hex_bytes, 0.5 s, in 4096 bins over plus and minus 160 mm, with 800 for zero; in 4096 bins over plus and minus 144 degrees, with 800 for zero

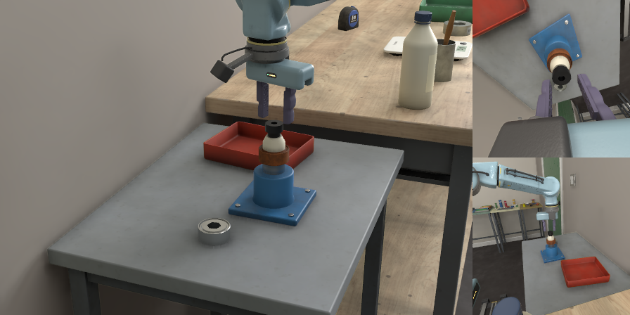R 44 385 1059, 0 100 1, 80 1 -61, 38. Camera 555, 0 41 91, 100 1 0

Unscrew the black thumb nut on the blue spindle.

7FC81D8DE80080080078E
